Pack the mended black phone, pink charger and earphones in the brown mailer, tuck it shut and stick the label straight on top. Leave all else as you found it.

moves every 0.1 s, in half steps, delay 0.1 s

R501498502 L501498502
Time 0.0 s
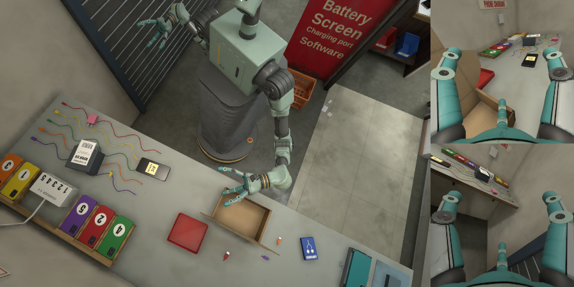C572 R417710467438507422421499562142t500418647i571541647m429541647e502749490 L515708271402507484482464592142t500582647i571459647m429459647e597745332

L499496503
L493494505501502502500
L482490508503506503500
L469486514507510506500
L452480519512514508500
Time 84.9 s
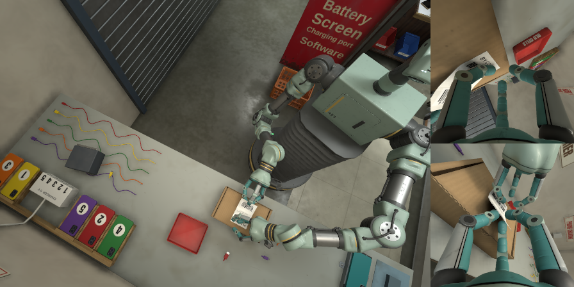C572 R544724259456526414417452528013t500485647i513507646m487507647e572746369 L529724236430570513472491404028t500523647i519488646m481489647e639668235

R528490558t500493500i506504500m494504500 L511484515
R537484575t500491500i508505500m492504500 L522480536e512464493
R529470581t500493500i506503500m494503500 L529488551
R509456581t500488500i511506500m489506500 L529502551i508499501
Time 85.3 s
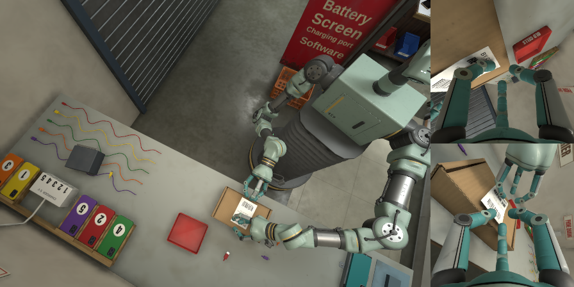C572 R547723266456526414417452528028t500478647i519511646m481511647e574748374 L530723238430570513472490404032t500523647i527493648m481489647e640666234

R486444578t500494500i505503500m495503500 L521516539i503499500
R471438574t500489500i510506500m490506500e448480536 L512524523i500498500
R472446560t500486500i513507500m487508500 L506524513i500496501
R480462539t500488500 Li501494502
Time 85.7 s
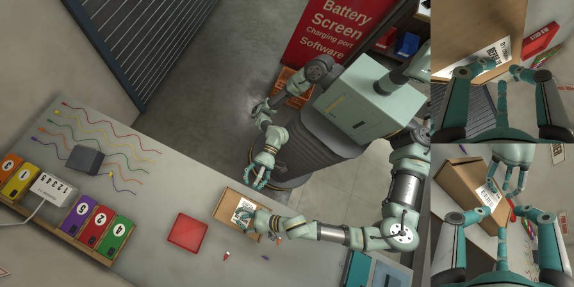C572 R547716278456526414417452528049t500467647i528516646m472516647e571747380 L533724244430570513472490404032t500523647i527496646m481489647e642662233

R491480519i507504500 Li503492502
L500512504i505491503
Li506490503
Li506490503
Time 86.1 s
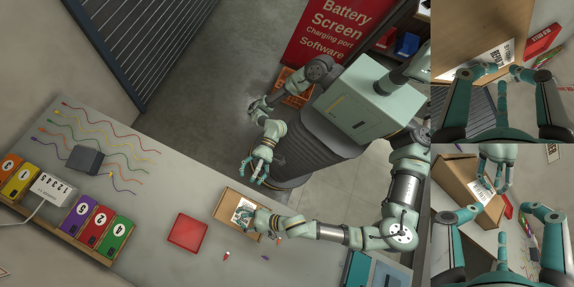C572 R545711283456526414417452528073t500455647i539522647m461522647e567745383 L534725244430570513472490404028t500523647i520495645m481489647e642662233

Li506489503
Li506488503
L501502508500500500500i507489503
L502488510i509491503
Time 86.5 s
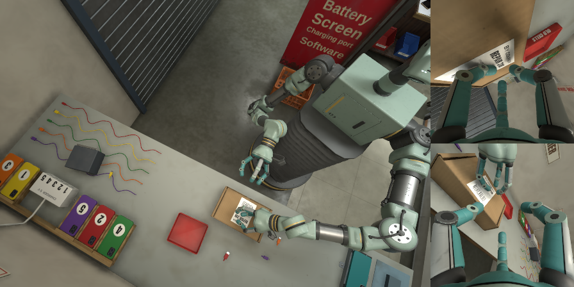C572 R544711283456526414417452528074t500455647i539522647m461523647e567745383 L534725244430571513472490405027t500523647i517489646m481489647e642662233

L509480520
L520476539
L526484550i506497502
L526500550i501502500
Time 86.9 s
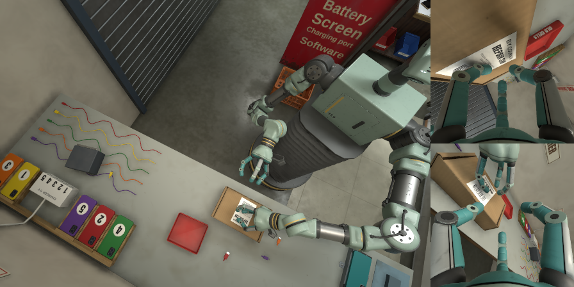C572 R544711283456526414417452528074t500455647i539522647m461523647e567745383 L534724246431571513472490405034t500523647i524482648m481489647e642660233

L521516537i496506498
L512524523i494507498
L507520512
L505514507i498503500
